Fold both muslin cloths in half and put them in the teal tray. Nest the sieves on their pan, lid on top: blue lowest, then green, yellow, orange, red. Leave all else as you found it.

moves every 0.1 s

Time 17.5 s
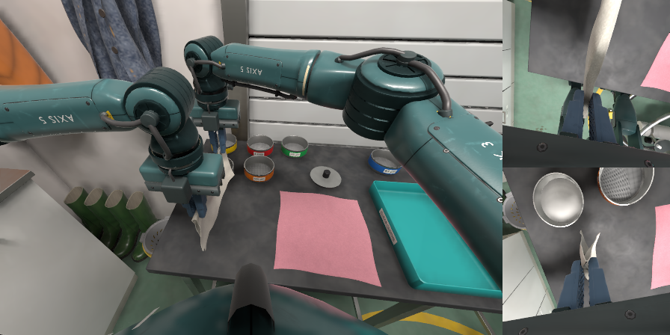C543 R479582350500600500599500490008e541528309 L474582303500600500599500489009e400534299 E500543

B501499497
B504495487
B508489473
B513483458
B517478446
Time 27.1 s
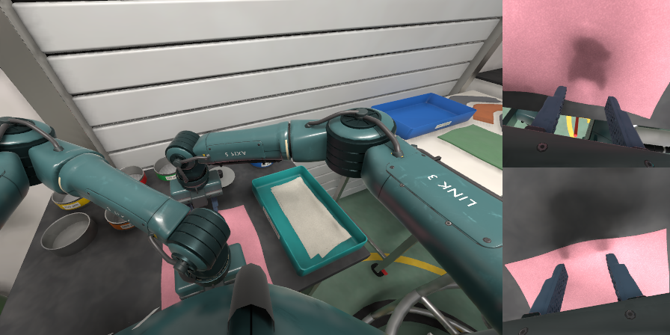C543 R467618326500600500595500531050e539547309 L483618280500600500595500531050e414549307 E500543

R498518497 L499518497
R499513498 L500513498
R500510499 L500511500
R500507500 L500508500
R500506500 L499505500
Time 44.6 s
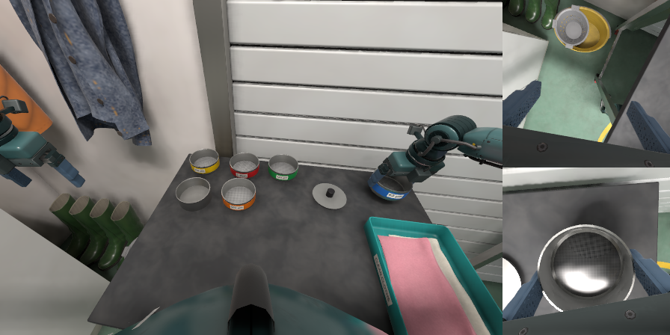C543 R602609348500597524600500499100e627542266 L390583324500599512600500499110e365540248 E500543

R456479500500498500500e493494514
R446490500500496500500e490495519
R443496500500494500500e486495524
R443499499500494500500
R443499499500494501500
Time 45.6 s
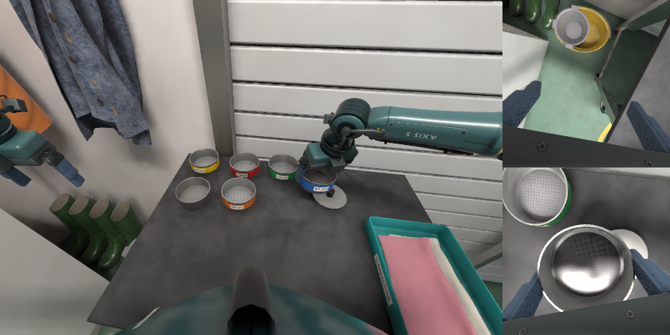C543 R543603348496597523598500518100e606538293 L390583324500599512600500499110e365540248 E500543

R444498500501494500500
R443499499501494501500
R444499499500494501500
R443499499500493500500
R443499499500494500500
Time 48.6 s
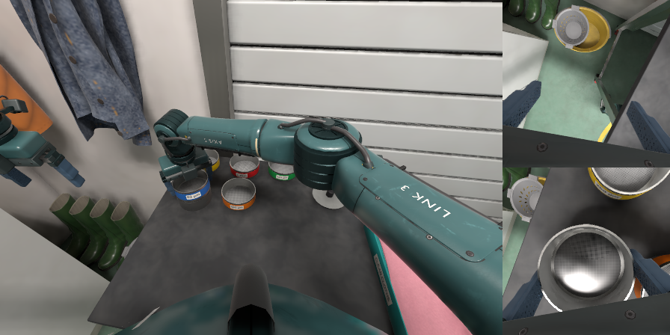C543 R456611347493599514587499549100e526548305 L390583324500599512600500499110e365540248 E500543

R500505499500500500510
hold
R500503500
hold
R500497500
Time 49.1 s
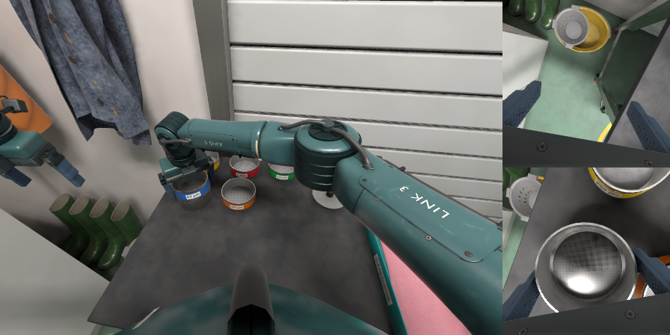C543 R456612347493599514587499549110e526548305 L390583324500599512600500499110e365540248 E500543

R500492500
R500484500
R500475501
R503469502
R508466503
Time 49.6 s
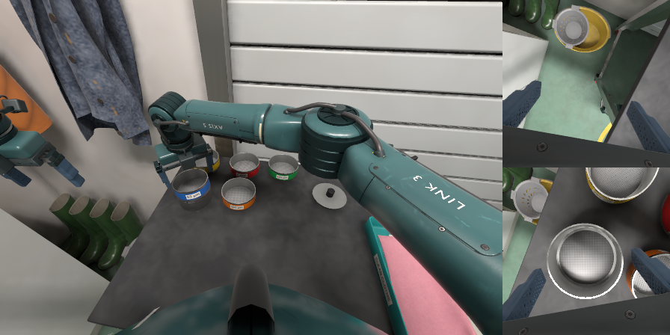C543 R457600347493599514587499549110e528543306 L390583324500599512600500499110e365540248 E500543

R521475507500501500500
R538491514500502501500
R550505518501503501500
R552510519501504501500
R552510519501504501500
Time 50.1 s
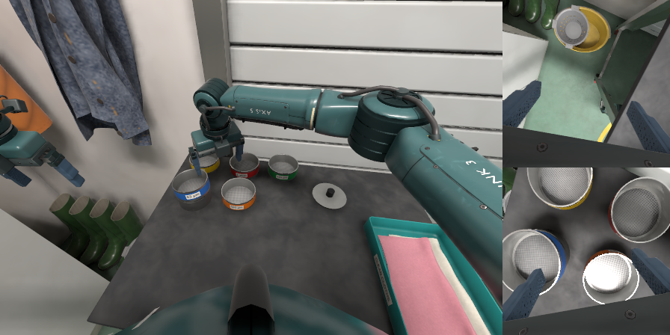C543 R480598355492598517590500544110e548540311 L390583324500599512600500499110e365540248 E500543

R552510518501504501500
R552511518501504500500
R552511519502504500500
R552510519502504501500
R552509518501503501500
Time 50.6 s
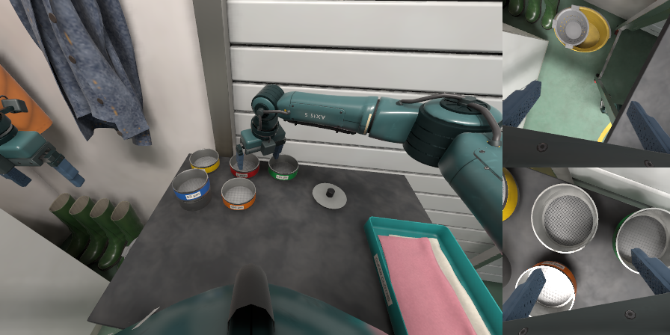C543 R508604365491598520593500538110e571542310 L390583324500599512600500499110e365540248 E500543

R549509518501503500500
R543509516501503500500
R534507512501503500500
R523504508501502500500
R513502505
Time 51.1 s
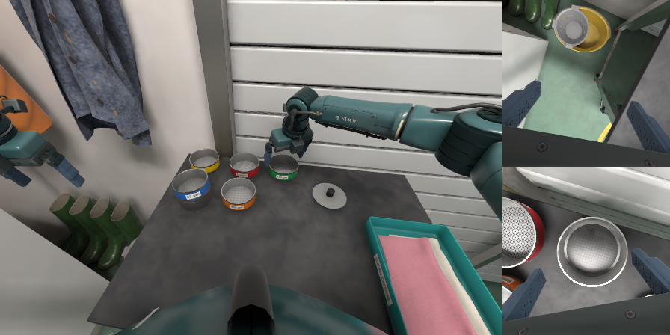C543 R527607372492597522594500534110e583544306 L390583324500599512600500499110e365540248 E500543

hold
hold
hold
R500500500 L509502503500503500500
L519504506500506500500
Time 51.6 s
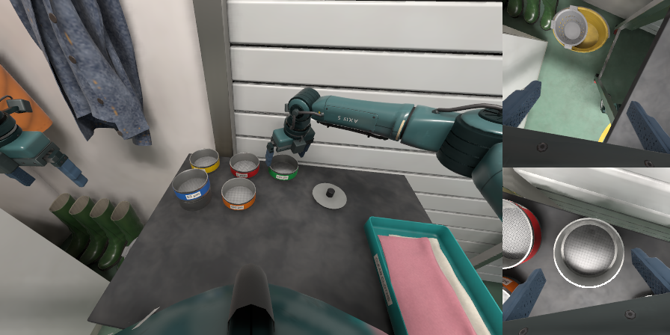C543 R527607372492597523594500534110e584545306 L393584325500599512600500496110e365540249 E500543

L533507511500511500500e505495519
L545510515500514500500e507493528
L551511518500516500500
L552513518500517500500
L552513518500518499500
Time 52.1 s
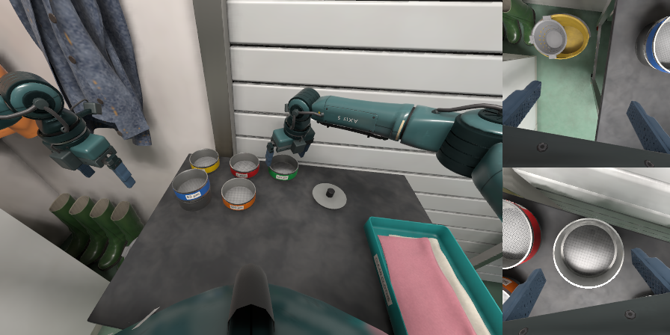C543 R527607372492597523594500534110e584545306 L418590333503599511595500468110e370538265 E500543

L553512517500518499500
L553511517501517500500e523498539
L553512517501517500500e526499539
L551511517500516500500e529499537
Re500498500 L548511516500516499500
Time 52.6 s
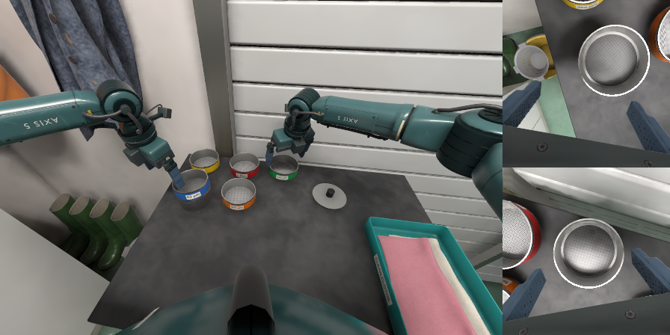C543 R527607372492597522594500534110e584544306 L446596342507599509580500440110e384537286 E500543

L537508513500513499500
L525505508501508500500
L512504503501504500500
hold
hold
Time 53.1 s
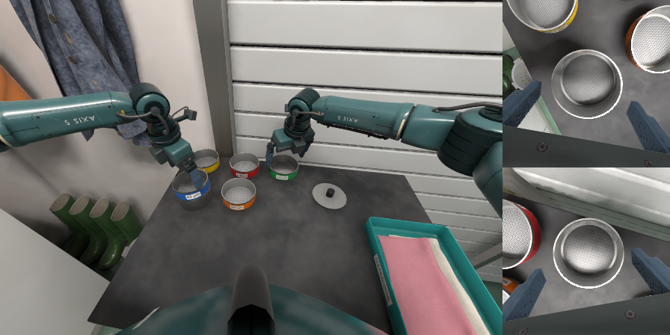C543 R527607372492597523594500534110e583544306 L455598345508599509573500432110e392538294 E500543

hold
L501503501
L502508501
L502514501
L502518501
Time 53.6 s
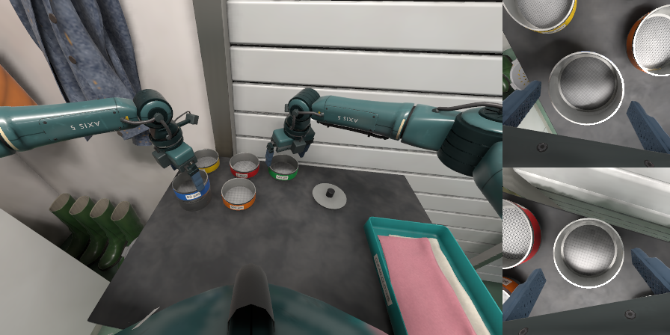C543 R527607372492597523594500534110e583544306 L456603346508599509573500432110e392539295 E500543

L501520502
L501519502
L501515501
L501510500
L500505500
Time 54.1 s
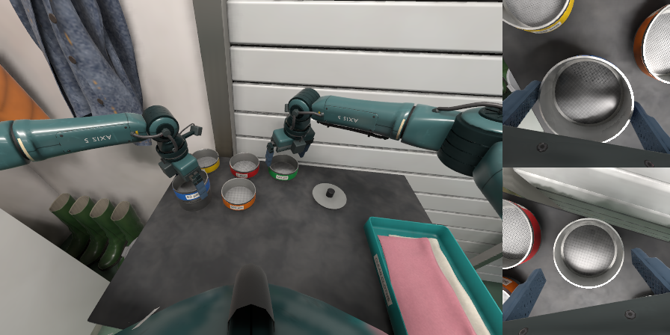C543 R527607372492597523594500534110e583544306 L457610346508599509573500432110e394543296 E500543

hold
hold
L500500500500500500460
L500500500500500500460
L500500500500500500460
L501500500500500500490
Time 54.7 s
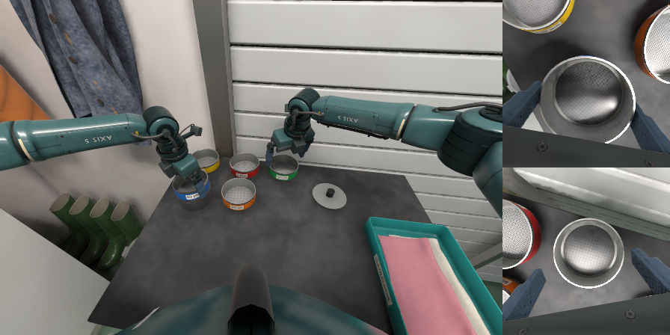C543 R527607372492597523594500534110e584544306 L457611346508599509573500432104e394543296 E500543

L500500500500500500490
L500500500500500500490
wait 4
L500499500501499501500
L500497500502497503500
L499496500503496505500
L499495500504495506500
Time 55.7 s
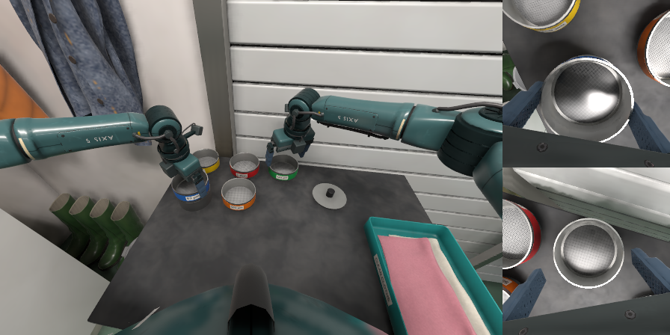C543 R527607372492597522594500534110e583544306 L456609346503599513576506435102e394542296 E500543

L499495500503495505490
L499496500502497503490
L500498501501499501490
hold
L500499500
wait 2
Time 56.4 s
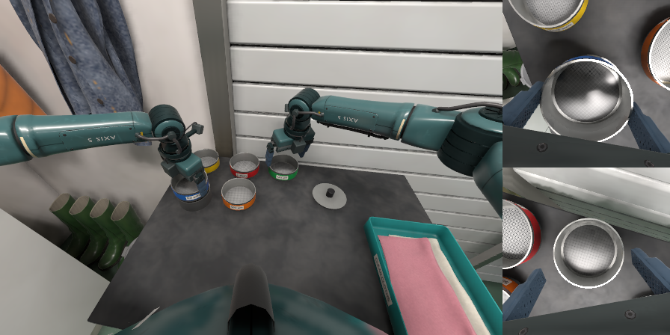C543 R527607372492597523594500534110e584544306 L456608346499599516578511439101e395541297 E500543

hold
R501501500 L500500500499500500500
R501502500 L501500500497500499500
R502505501 L502501500495500498500
R502508502 L501502500495500498500
R500513503 L501505500
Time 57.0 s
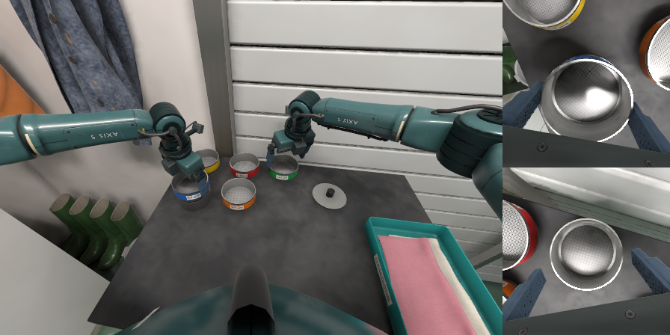C543 R528609372492597522594500533110e583545306 L456609347501600510578505438101e396542298 E500543

R499518504 L500507500499500500500
R498520505 L500507500
R498519504 L500505500
R499515503
R500510502
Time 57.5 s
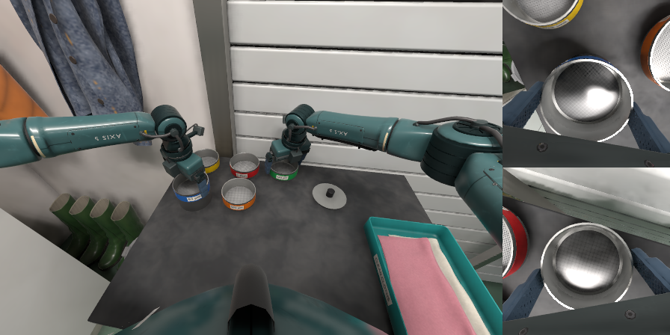C543 R527619375492597522594500533110e580550307 L457611347501600508578504438101e397543298 E500543

R500505502
R500501501
hold
hold
hold
hold
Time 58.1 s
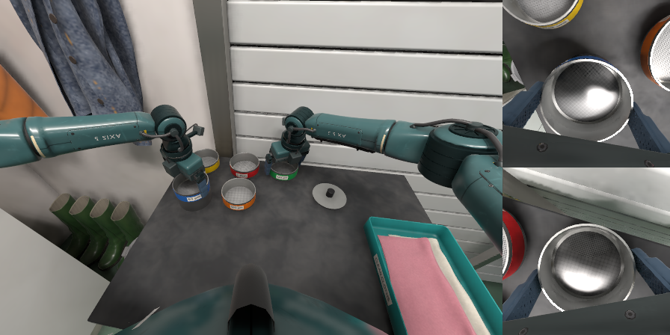C543 R527620375492597523594500533110e580551307 L457611347501600508578504438101e397543298 E500543

R500500501500500500460 L500503500500500501510
R500500501500500500460
R500500500500500500460 L500503500
R500500500500500500490
R500496500500500500490 L500496499
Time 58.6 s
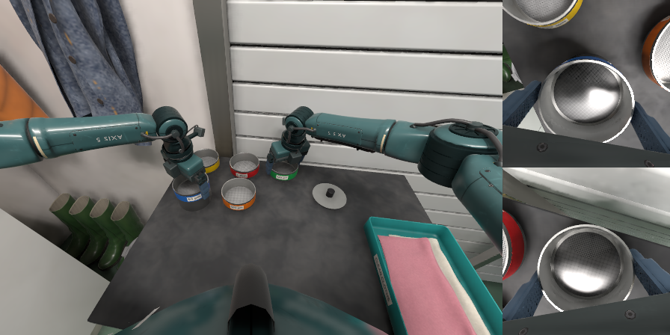C543 R527620375492597522594500533101e580551307 L457611347500600508578505438110e397543298 E500543

R500488500500500500490 L500488500
R497476499 L500477500
R493463497 L500466500
R482460493 L496462501501497500500
R466466487500499500500 L487464502501494500500
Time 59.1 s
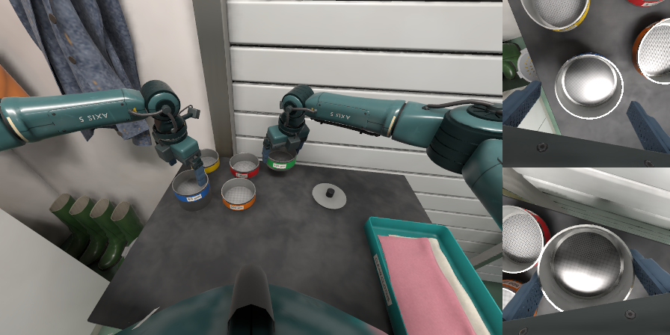C543 R522604373492597523594500534101e580544308 L455596347500600509580505440110e396537297 E500543

R454478482500497500500 L477472504500490499500
R449484481500496500500 L468482505500485499500
R448487481500496500500 L463489506501481499500
R448488480500496501500 L461492506501480499500
R448489480500496501500 L460493506501480499500
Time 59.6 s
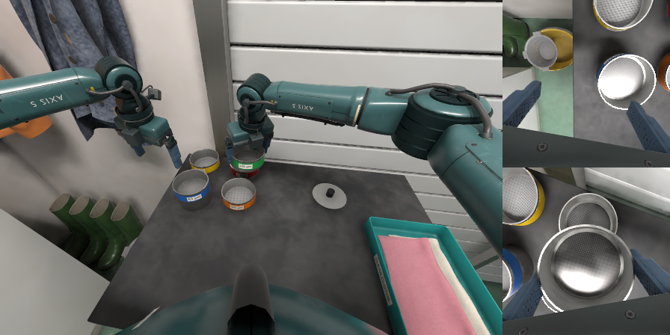C543 R494596362490597522591500540101e565539311 L437588350500599510595504468110e388535290 E500543

R448491480500496500500 L461495506501481499500
R448493480500496500500 L460496506501481499500
R447495480500496500500 L460497506501481499500e488498485
R448496480501496501500 L460497506501481499500
R451498481501497501500 L461498506501481499500
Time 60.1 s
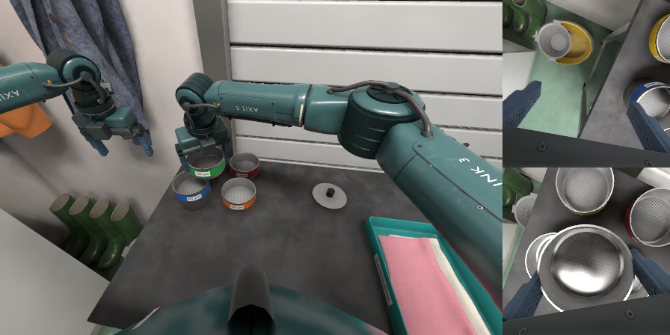C543 R466593352488597521588500547101e543538310 L415586353498599511600501504110e381534282 E500543

R460499485500497500500 L461499505501481500500
R473500489 L461500505501481500500
R485500494 L467500505501483499500
R494500498 L476500504500488499500
L486500502500493500500
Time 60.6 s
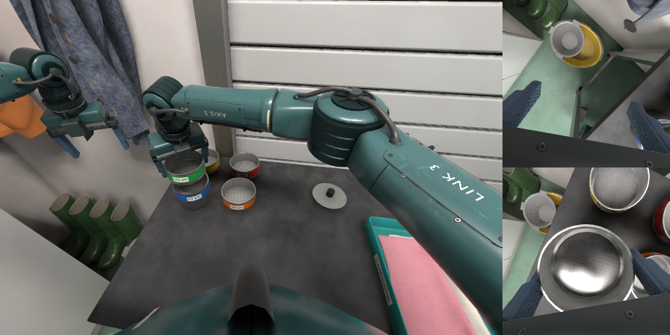C543 R455593348488597521587500549101e531538307 L398586356497599511595500532110e378535279 E500543

L494500501
L499500500
hold
hold
hold
R501504499
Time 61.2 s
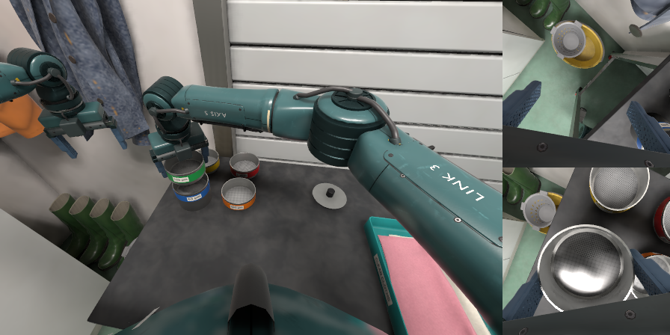C543 R455593348488597521587500549101e531538307 L398586356496599511594500533110e378535278 E500543

R501510499
R501515499
R501517498500499500500
R501516498
R501512500
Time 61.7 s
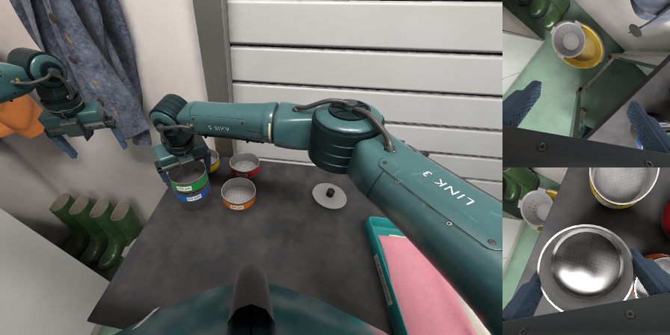C543 R456602347488597521587500549101e531542307 L398586356496599511594500533110e378535278 E500543

R501508500
R500505500
R500502500
hold
hold
R500502500500500500510
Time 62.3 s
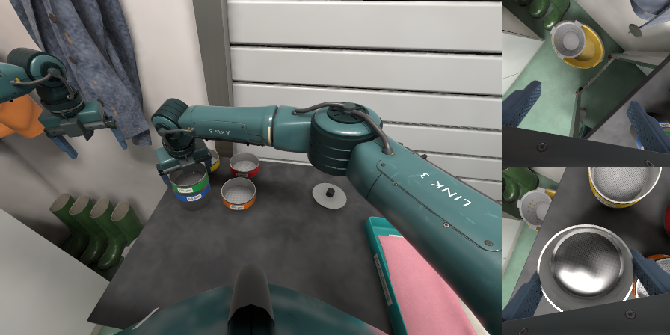C543 R456603347488597521587500549101e531543307 L398586356496599511594500533110e378535278 E500543

hold
hold
hold
R500497500
R500492500
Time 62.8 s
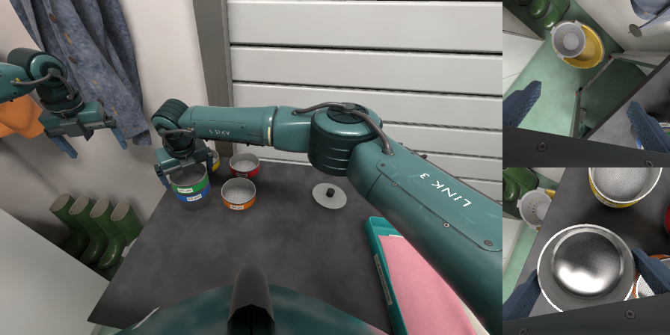C543 R456603347488597521587500549110e531543307 L398586356496599511594500533110e378535278 E500543

R500484500 L504501502
R500476500 L512504505500499500500
R503469500 L525509510500498500500
R507465499 L537513516500497500500
R520470495 L546515520500496500500e524500528
